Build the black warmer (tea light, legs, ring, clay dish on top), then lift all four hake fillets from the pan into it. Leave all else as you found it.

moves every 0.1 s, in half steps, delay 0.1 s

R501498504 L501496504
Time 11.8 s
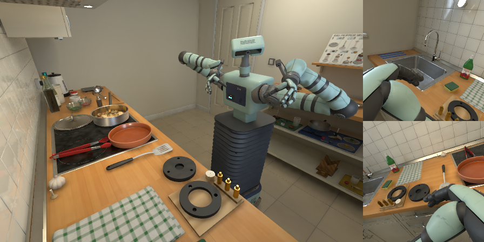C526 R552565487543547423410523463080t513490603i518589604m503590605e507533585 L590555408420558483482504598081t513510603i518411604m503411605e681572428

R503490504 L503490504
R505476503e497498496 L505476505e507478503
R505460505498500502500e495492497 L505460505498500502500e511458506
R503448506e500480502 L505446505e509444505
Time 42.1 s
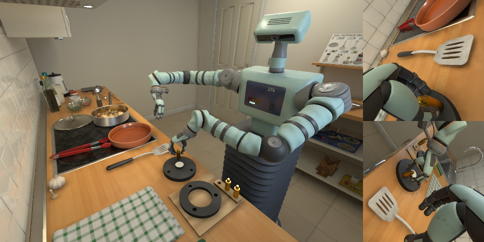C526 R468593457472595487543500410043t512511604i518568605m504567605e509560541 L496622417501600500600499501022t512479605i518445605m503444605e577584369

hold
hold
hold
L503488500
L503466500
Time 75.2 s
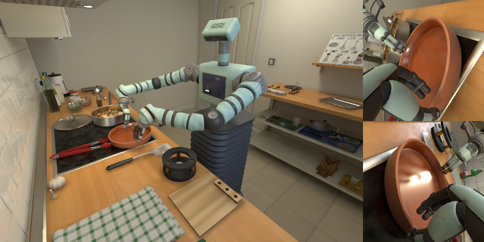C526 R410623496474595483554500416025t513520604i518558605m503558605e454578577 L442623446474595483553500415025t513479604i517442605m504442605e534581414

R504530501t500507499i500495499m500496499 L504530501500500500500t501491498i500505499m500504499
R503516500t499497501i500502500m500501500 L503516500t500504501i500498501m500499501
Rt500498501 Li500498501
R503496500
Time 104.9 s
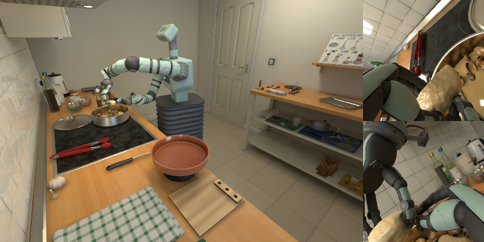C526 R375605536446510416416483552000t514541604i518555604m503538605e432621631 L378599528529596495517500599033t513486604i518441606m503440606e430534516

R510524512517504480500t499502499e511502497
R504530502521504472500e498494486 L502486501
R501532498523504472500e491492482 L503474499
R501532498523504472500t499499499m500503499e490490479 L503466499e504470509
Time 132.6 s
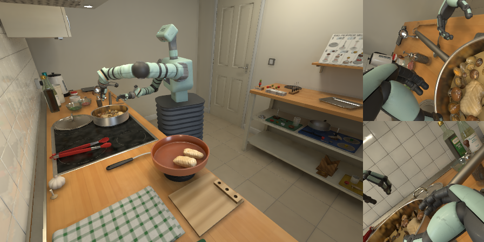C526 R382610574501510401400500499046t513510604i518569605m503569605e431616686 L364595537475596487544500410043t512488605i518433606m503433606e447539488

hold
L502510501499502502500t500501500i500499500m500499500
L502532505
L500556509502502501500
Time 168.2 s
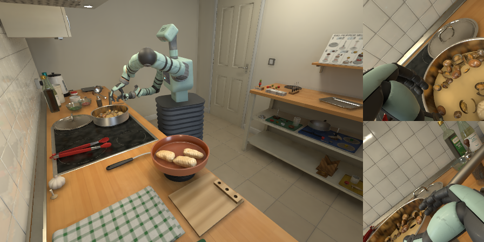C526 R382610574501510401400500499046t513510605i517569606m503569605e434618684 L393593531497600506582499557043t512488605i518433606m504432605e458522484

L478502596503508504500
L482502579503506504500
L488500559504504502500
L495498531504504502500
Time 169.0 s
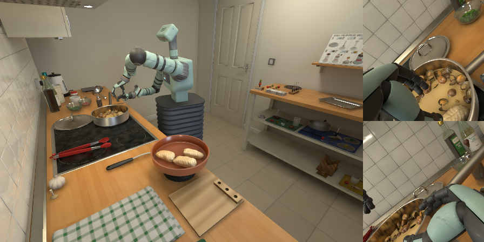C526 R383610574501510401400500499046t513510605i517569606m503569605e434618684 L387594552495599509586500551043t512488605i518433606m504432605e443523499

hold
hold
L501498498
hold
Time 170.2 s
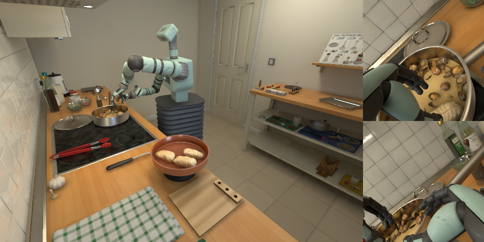C526 R382610574501510401400500499046t513510605i517569606m503569605e434618684 L384608552498599512580494560044t512489605i518432606m504432605e438532502

L501558498500496500500
L503546499
L503526499
hold
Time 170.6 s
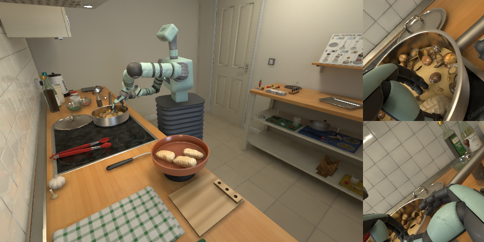C526 R383610574501510401400500499046t513510605i517569606m503569605e434618684 L383623551499599512578493562044t512489605i518432606m504432605e435542503

hold
hold
L504498502
L502504501
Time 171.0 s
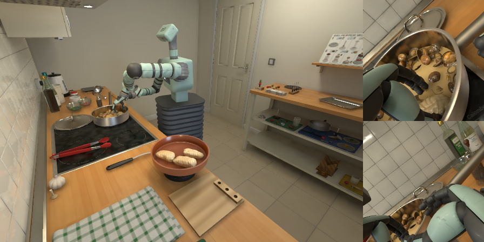C526 R382610574501510401400500499046t513510605i517569606m503569605e434618684 L383623551499599512578493562044t512489605i518432606m504432605e435543503

L503508499
L503508499
L502506501
L502506501
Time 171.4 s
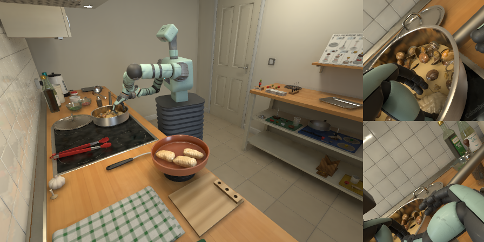C526 R382610574501510401400500499046t513510605i517569606m503569605e434618684 L383625551499599512578493562044t512489605i518432606m504432605e434544504

L502508501
L502508501
L503508499500502500500
L504508500499504502500
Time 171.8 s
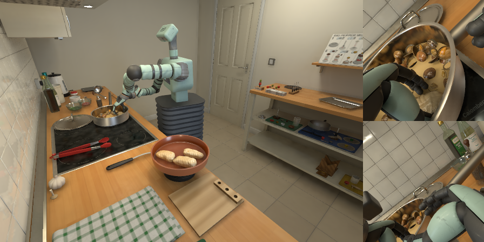C526 R382610574501510401400500499046t513510605i517569606m503569605e434618684 L383628552499599512578493562044t512489605i518432606m504432605e434546504

L505506498498506504500
L509504496497508505500t501500500e503500495
L510502494496512507500
L511500492496514507500
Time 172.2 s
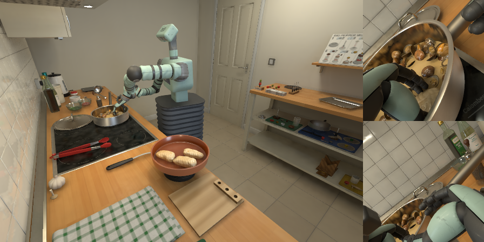C526 R382610574501510401400500499046t513510605i517569606m503569605e434618684 L384629551497599511582496558044t513489605i518432606m504432605e434547503

L508500493496510507500
hold
hold
Lt499500500
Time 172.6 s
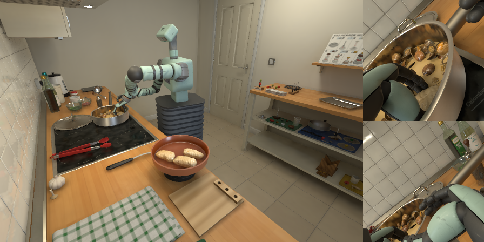C526 R383610574501510401400500499046t513510605i517569606m503569605e434618684 L384630550494599509585500553044t513489605i518432606m504432605e436547501

hold
Lt499495500i500505500m500505500
Lt500490500i500511500m500511500
Lt500488500i500512500m500512500
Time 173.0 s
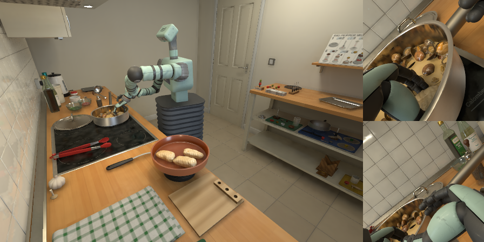C526 R382610574501510401400500499046t513510605i517569606m503569605e434618684 L384630550494599509585500553040t513487605i518435606m504435606e436547501

Lt500488500i500512500m500513500
Lt500501499i500507499m500502499
Lt500495499m500504499
Lt500489498i500506498m500506498
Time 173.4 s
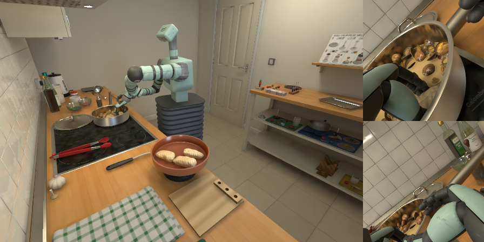C526 R382610574501510401400500499046t513510605i517569606m503569605e434618684 L384630550494599509585500553031t513486605i518444606m504441606e436547501

Lt500488499
L503490499
L503478499m500504499
L502468501
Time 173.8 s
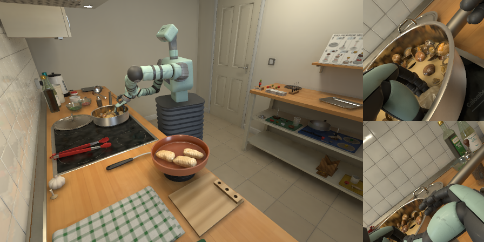C526 R382610574501510401400500499046t513510605i517569606m503569605e434618684 L384629550494599509585500553027t513484605i518446605m504443606e436547501

L502464501
L502460501t500491498
L502450501t500490498i499505499
L501436498m500505498
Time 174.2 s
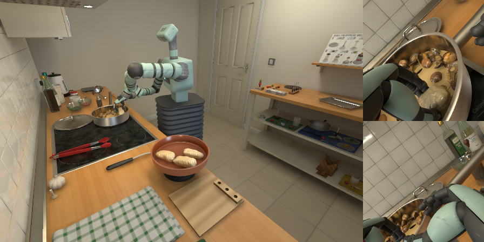C526 R382610574501510401400500499046t513510605i517569606m503569605e434618684 L384621550494599509585500553026t513483605i518446605m503443606e437542500

L493420492
L488410487e522438493
L484408483
L484416483
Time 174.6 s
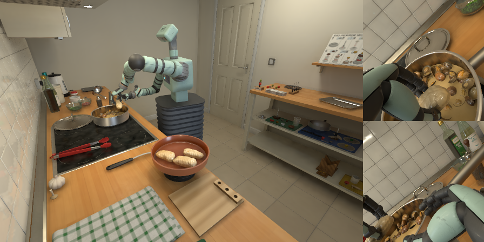C526 R382610574501510401400500499046t513510605i517569606m503569605e434618684 L382604548494599509585500553025t513483605i518446605m503443606e440531499

L488434485
L492456489
L496478494498500499500
hold
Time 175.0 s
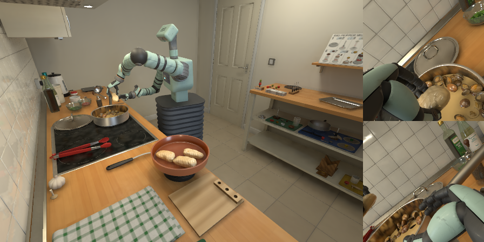C526 R383610574501510401400500499046t513510605i517569606m503569605e434618684 L379592545494599509585500553025t513482605i518446605m503443606e444523497

hold
hold
L512496477500498500500
L522496448500496500500
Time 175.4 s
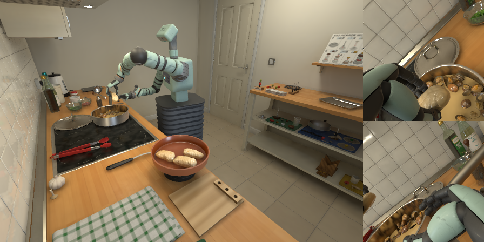C526 R382610574501510401400500499046t513510605i517569606m503569605e434618684 L379592544494599509585500553025t513482605i518446605m503443606e444523497

L530494423500494500500
L536492408500492500500
L537492400500490500500
L540492399500490500500
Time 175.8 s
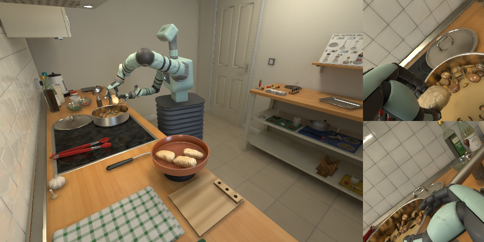C526 R382610574501510401400500499046t513510605i517569606m503569605e434618684 L386591527494599509582500557025t513482605i518446605m503443606e455523487

L541492402500490500500
L542492405500490500500
L544492406500490500500
L546492405498490499500
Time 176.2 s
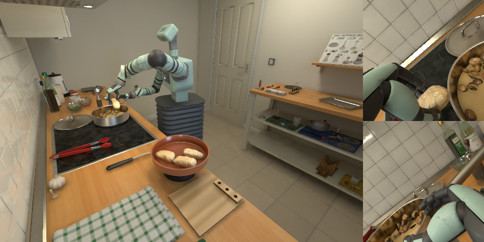C526 R383610574501510401400500499046t513510605i517569606m503569605e434618684 L394590505493599509578500563025t513482605i518446605m503443606e472524475

L550494406498490499500
L551492409498490499500e578502484
L553492410498490499500e578504488
L556494412500490500500e578506493
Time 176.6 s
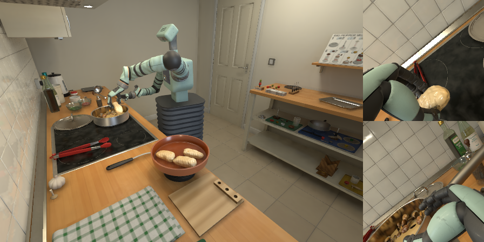C526 R383610574501510401400500499046t513510605i517569606m503569605e434618684 L405589484492599508573500569025t513482605i518446605m503443606e490526470

L560494414500490500500
L561494416500490500500
L564496418498490499500
L569496421498490499500
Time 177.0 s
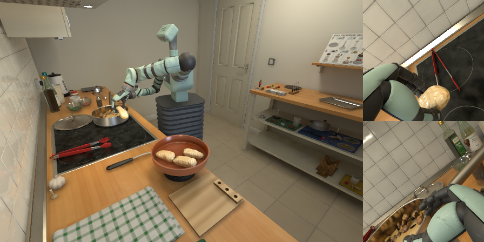C526 R383610574501510401400500499046t513510605i517569606m503569605e434618684 L418589465491599508567500574025t513482605i518446605m503443606e508527469

L572494425500490500500
L577496429500490500500
L581496434498490499500
L584496437498490499500
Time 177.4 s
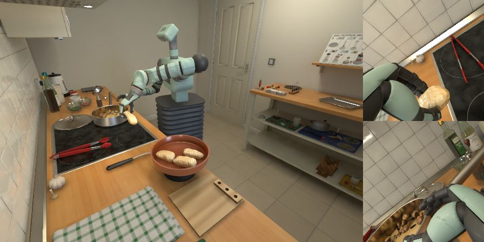C526 R383610574501510401400500499046t513510605i517569606m503569605e434618684 L434589448491599507562500579025t513482605i518446605m503443606e523529472

L587498443500490500500e559510525
L590500447500490500500e560514528
L592498452500490500500e555516528
L593498453499490497500
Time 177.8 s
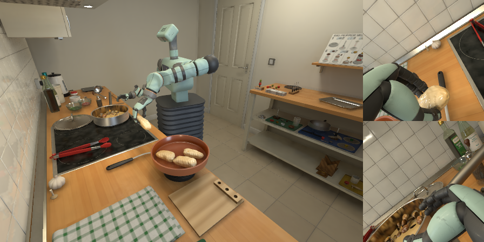C526 R383610574501510401400500499046t513510605i517569606m503569605e434618684 L453589435490599506556500583025t513482605i518446605m503443606e537531478

L593498453498490499500
L594500452500490500500
L592500452500490500500
L588504455498492499500e528514521
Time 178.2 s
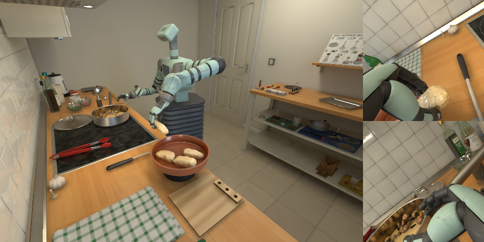C526 R383610574501510401400500499046t513510605i517569606m503569605e434618684 L474590424490599506550500587025t513482605i518447605m503443606e548533484

L575522464498492499500e520516514
L557540473500494500500e507512504
L532554485e499508497
L511560497499498497500e486496488
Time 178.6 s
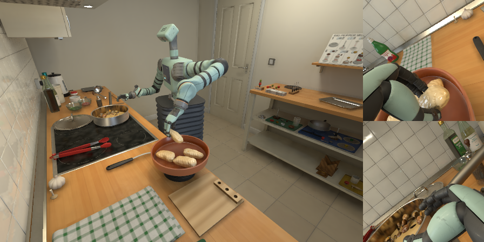C526 R383610574501510401400500499046t513510605i517569606m503569605e434618684 L489597416489599505545500589025t513482605i518447605m503443606e552536488

L502554501e480488486
L499546502e480488486
L499536502e480488486
L501526503e481486488
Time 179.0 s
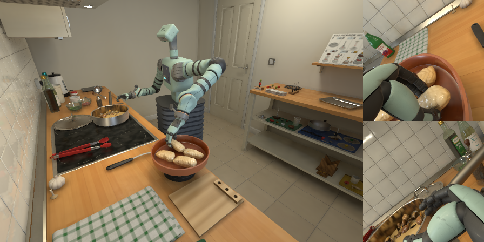C526 R383610574501510401400500499046t513510605i517569606m503569605e434618684 L489609415490599505545500589025t513482605i518447605m503444606e548535485

L503514504e488490494
hold
hold
hold
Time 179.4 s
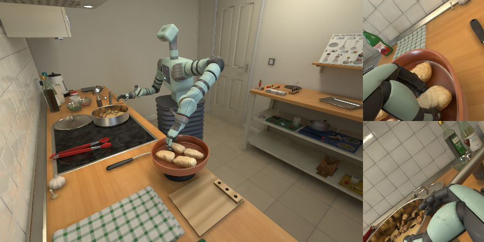C526 R383610574501510401400500499046t513510605i517569606m503569605e434618684 L489613415490599505545500589025t513482605i518446605m503444606e546533483

hold
hold
L500496504
L499494506
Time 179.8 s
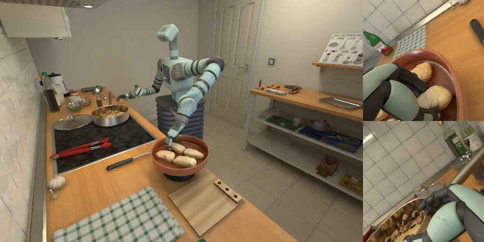C526 R383610574501510401400500499046t513510605i517569606m503569605e434618684 L489612415490599505545500589025t513482605i518446605m503444606e546533483

L500494504
hold
hold
Lt500492498i500503499m500502499
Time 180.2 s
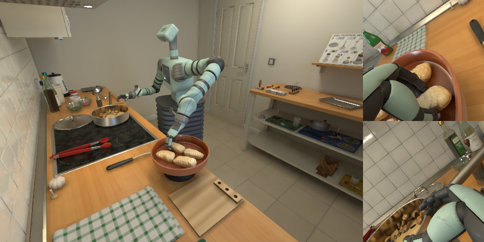C526 R383610574501510401400500499046t513510605i517569606m503569605e434618684 L489612416490599505545500589025t513482605i518446605m503444606e546533483

Lt500498499i500496500m500497500
Lt500504500i500489500m500491500
Lt500506500i500488500m500491500
Lt500505500i500490500m500493499
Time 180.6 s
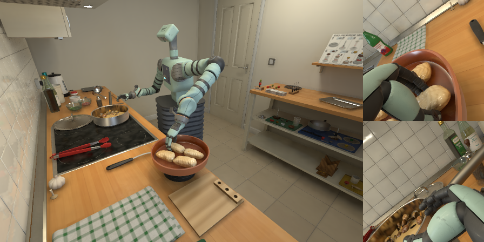C526 R383610574501510401400500499046t513510605i517569606m503569605e434618684 L489612416490599505545500589035t513485605i518439606m503437606e546533483

Li500495500
Lt500501500i500499500m500499500
hold
R504494505 L501484503
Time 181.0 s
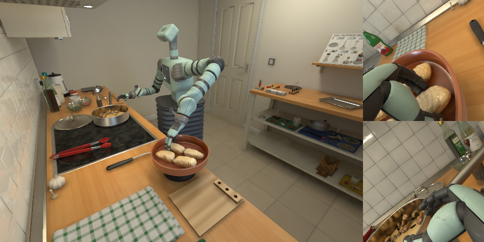C526 R383610574501510401400500499046t513510605i517569606m503569605e434618684 L489612416490599505545500589044t513489605i518432606m503432605e546533483

R511488510 L501462503
R517480515 L501436503
R522474518 L504416505
R528470521 L511406510
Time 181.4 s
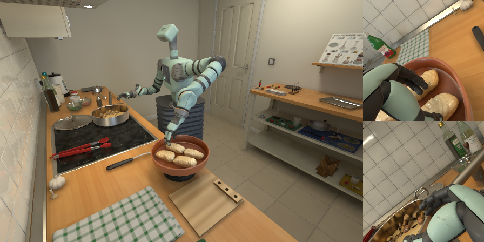C526 R385607576501510401400500499046t513510605i517569606m503569605e435618686 L489603416490599505545500590044t513489605i518433606m503432606e548532485

R533468524 L520404517e535500533
R531468523 L528408523
R528470521 L536412527
R522474518 L536424527
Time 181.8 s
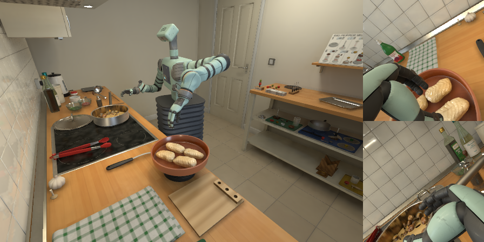C526 R392601580501510401400500499046t513510605i517569606m503569605e438616690 L494583419490599505545500590044t513489605i518433606m503432606e555531493

R517480515 L529440522
R511486510 L518462514e507480522
L505482507e499480511
hold
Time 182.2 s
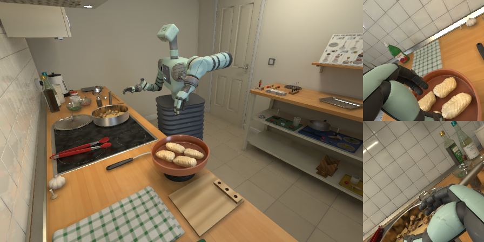C526 R395597583501510401400500499046t513510605i517569606m503569605e439615693 L500572423490599505545500590044t513489605i518433606m503432606e560528499

hold
hold
hold
hold
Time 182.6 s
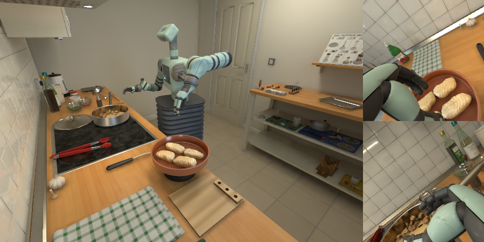C526 R395598582501510401400500499046t513510605i517569606m503569605e439615693 L499572423490599505545500589044t513489605i518433606m503432606e559527500

hold
hold
hold
hold
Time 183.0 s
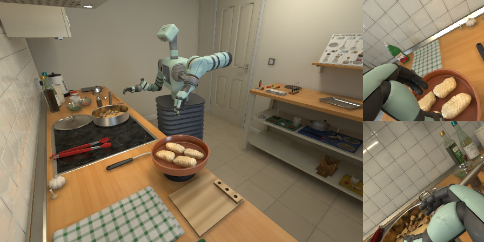C526 R395598583501510401400500499046t513510605i517569606m503569605e439615693 L500572423490599505545500589044t513489605i518433606m503432606e559527500

hold
hold
hold
hold
